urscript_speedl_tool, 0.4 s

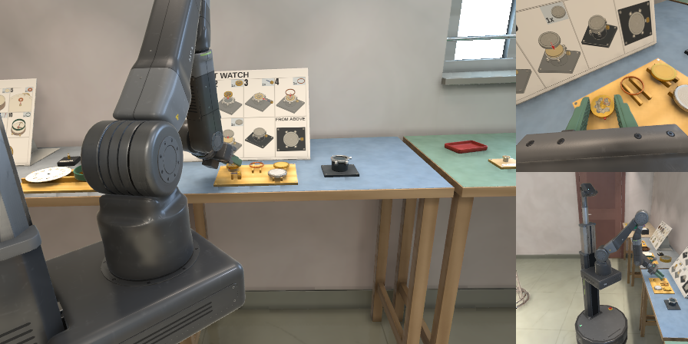R -94 364 1048, 41 57 71, 87 0 -50, 38. Base. Camera 403, -2 36 93, 100 4 0

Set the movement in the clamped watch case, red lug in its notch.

speedl(in_tool([0.052, 0.010, -0.028, -0.04, 0.01, 0.02]), a=5)
rq_move(170)
set_base([0.000, 0.000, 0.000])
